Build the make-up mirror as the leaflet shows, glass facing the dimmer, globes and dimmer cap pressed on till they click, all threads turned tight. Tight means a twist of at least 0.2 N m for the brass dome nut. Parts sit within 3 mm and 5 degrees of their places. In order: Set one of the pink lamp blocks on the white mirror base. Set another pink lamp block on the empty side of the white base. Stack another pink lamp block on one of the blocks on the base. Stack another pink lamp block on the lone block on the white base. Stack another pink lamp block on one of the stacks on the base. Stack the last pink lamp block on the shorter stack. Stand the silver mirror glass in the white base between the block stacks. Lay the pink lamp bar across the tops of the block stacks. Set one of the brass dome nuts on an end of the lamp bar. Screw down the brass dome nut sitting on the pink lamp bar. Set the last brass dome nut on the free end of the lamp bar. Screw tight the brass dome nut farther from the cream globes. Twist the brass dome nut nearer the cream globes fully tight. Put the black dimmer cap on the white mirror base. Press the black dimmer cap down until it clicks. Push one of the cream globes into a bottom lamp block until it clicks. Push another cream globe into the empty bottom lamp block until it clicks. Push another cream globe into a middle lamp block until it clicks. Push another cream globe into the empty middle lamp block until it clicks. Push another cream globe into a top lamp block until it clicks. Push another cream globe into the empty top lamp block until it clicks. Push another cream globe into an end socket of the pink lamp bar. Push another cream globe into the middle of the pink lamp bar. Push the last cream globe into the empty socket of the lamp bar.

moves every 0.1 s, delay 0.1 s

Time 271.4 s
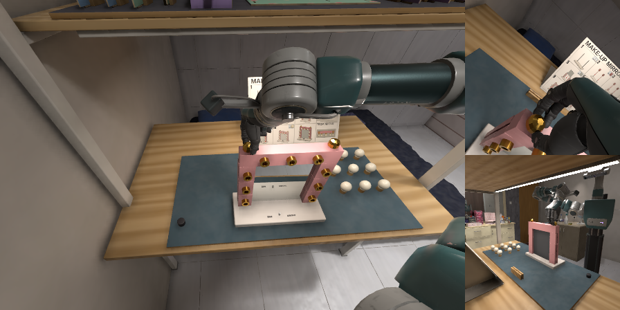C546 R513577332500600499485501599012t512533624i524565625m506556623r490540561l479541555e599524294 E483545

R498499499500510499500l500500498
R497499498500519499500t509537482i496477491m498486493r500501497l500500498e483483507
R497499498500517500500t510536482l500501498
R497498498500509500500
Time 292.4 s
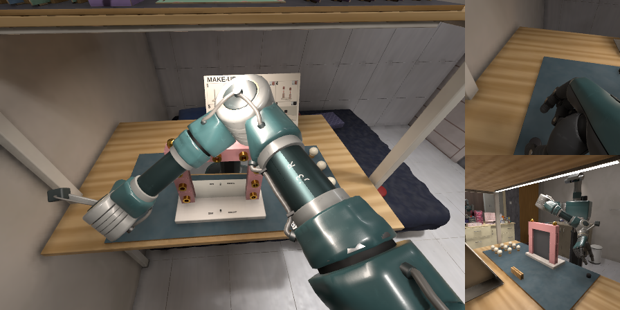C546 R417624318444583502503500600031t515515624i515578626m506544574r490540566l479539560e510545319 E483545

R499513501500499501500
R501505500e504509502
Re504508502
hold
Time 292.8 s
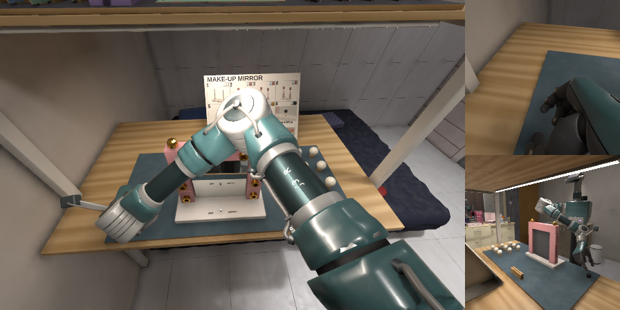C546 R416629318443582501501500600031t515515624i515578626m506544574r490540566l479539560e511552320 E483545

hold
hold
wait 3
R500500500
hold
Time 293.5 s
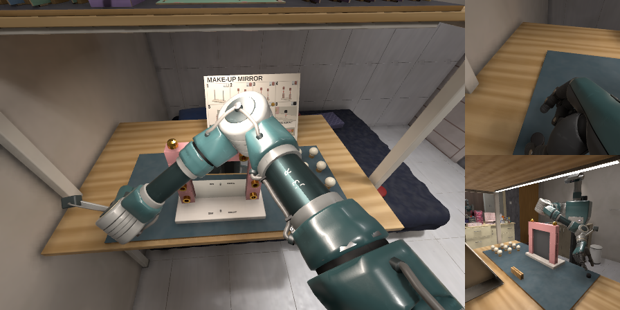C546 R416630318443582501501500600031t515515624i515578626m506544574r490540566l479539560e511553320 E483545

hold
hold
R500511499t500505500i500494500
R500523498500499499500
R500528498t500505500i500494500e501526500
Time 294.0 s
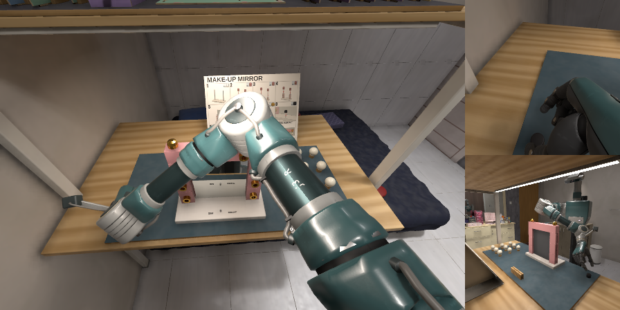C546 R416631319443582501502500600030t515516624i515577626m506544574r490540566l479539560e510554320 E483545

R500523499500500500500t500504500i500494500e504531500
R500516499t500504500i500494500
R500509499t500504500i500494500
R500504499t500504500i500493500
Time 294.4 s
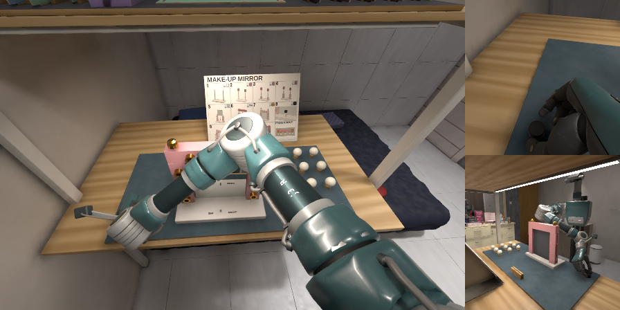C546 R416641318443582500501500600020t515522624i515570626m506544574r490540566l479539560e511564320 E483545

Rt500504500i500494500
Rt499504500i500493500
Rt500505500i501493500
Rt500506500i501493500
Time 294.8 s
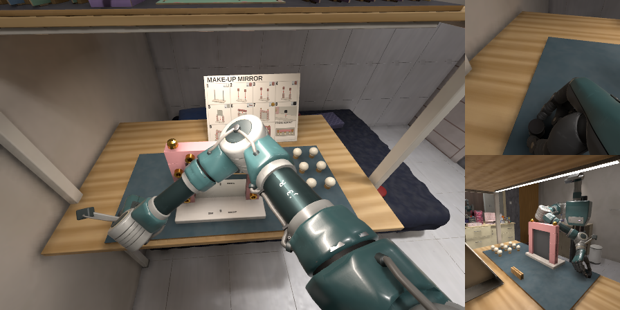C546 R416642318443582500501500600013t516525625i515563626m506544574r490540566l479539560e511565320 E483545

Rt500508498i501492497r500500499l500500499
Rt501516496i502485494m500500497r500500497l500500497
Rt501519494i503483492l501500497
Rt501513496i502490496m500500497r500500497
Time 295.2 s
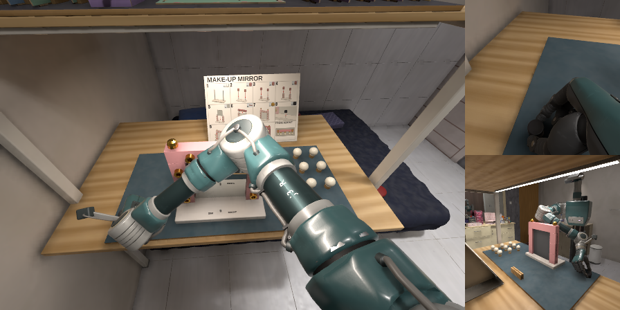C546 R416642319443582500501500600011t516526625i516559626m506544574r490540565l478539559e511565320 E483545

R500498499t500511497i501493497m500500497r500500497l501501498
R501490499i501493498m500500497l501501498
R506481498500502500500t501509498m500500497r500500497l500500498
R526478494500510500500i501491498m500500497r500500497l500500498
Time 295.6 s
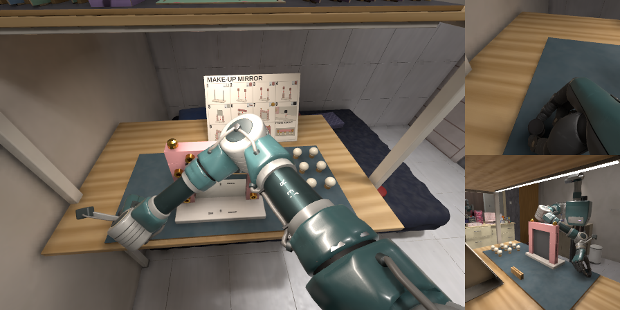C546 R417639318443582501501500600010t515527624i516560625m506544569r490540561l479540555e512562320 E483545

R546480490501519500500
R559485488501524501500t501510498i501490497m500500497r500501497l500501498
R562491487501525501500t501512497i502488496m500500497l500501498e517502505
R563493489500526500500t502515496i503486495e515501504
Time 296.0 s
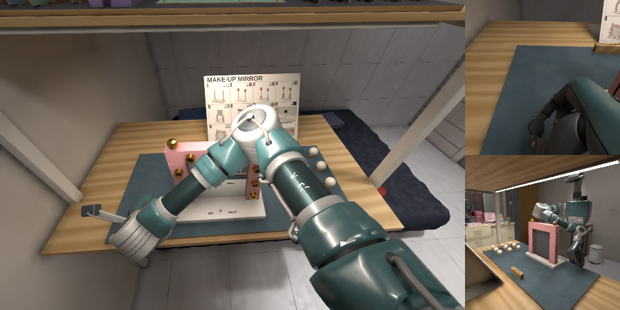C546 R436632316445582516528500596010t515526624i516560626m506544566r490541558l479540553e519561323 E483545

R563493493500526499500t502517495i503485494m500501497r499501499l500501499e515501503
R563494499500526499500t502519495i503483494l500501499e524505505
R563496504500525499500t502521494i502481493e525500504
R562497509500524500500r500501499e522480505
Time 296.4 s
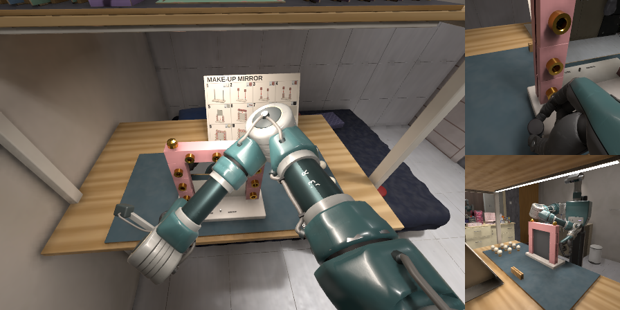C546 R463629315455582535560499580010t515527624i517559625m506545563r490542557l478542551e528561325 E483545

R560496512500523500500t503520494i503481492
R554498512499522499500r500501499e519470501
R547503510499519499500e516477500
R530507507500513500500
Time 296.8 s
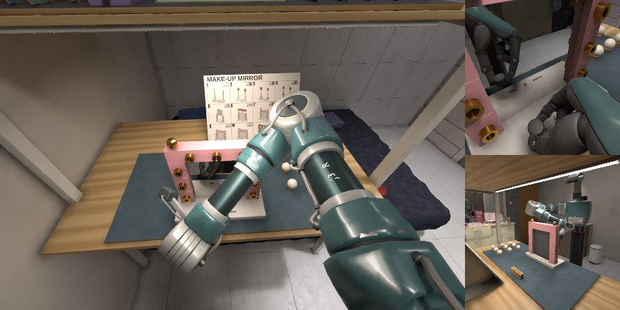C546 R485628320466582546580500560010t515527624i516559625m506545562r490542556l478542551e536553326 E483545

R516513503500507500500t502517495i502485494
R506510501500503499500t502511497i501491497
Rt502509498i501492498
R499501499
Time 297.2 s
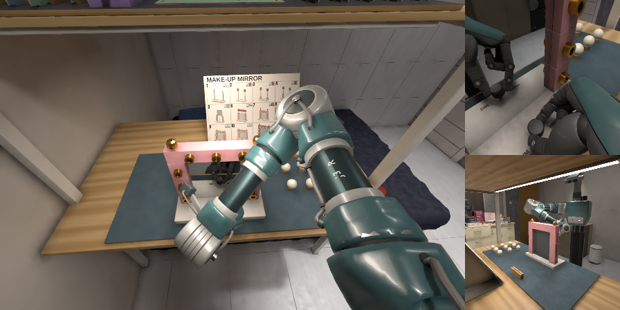C546 R494632322472582550587500549011t516527624i516560625m506545562r490543556l478542551e539553326 E483545

R499500499
Rt501509498i501491497
hold
hold
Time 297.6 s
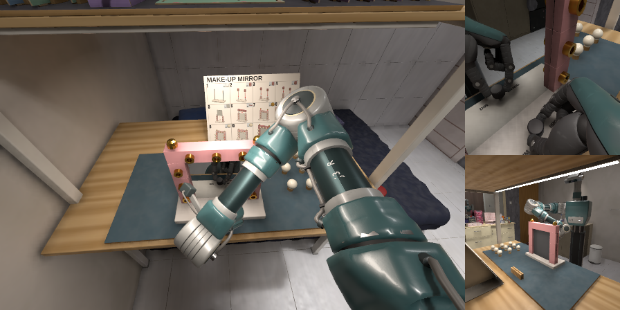C546 R494632323473582550587499549011t516527624i516560626m506545562r490543556l478542551e539553326 E483545

hold
hold
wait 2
R499502497
R500504496
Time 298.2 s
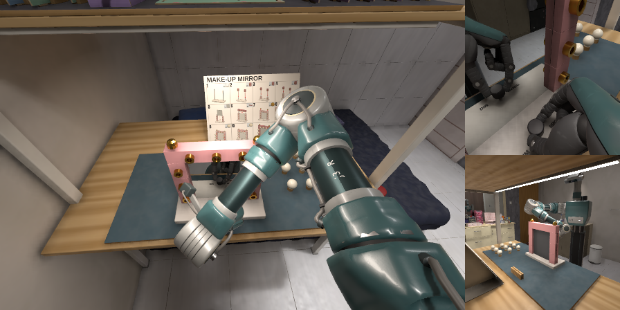C546 R494632322473582550587500549011t516526624i516560625m506545562r490543556l478542551e539553326 E483545

R500505497
R500505498
R500504499
R500504500
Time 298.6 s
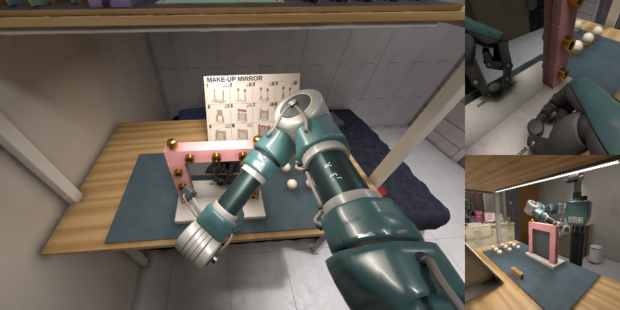C546 R494634322473582550587500549011t516526624i516560625m506545562r490543556l478542551e538554326 E483545

R500504500
R500503499
hold
hold
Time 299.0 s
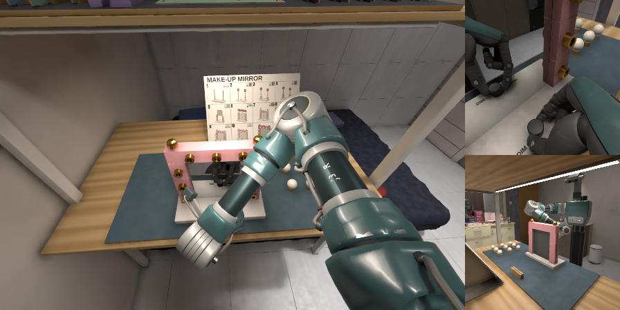C546 R495636322473582550587500549011t516526624i516560625m506545562r490543556l478542551e538556326 E483545

R500500499
hold
hold
hold
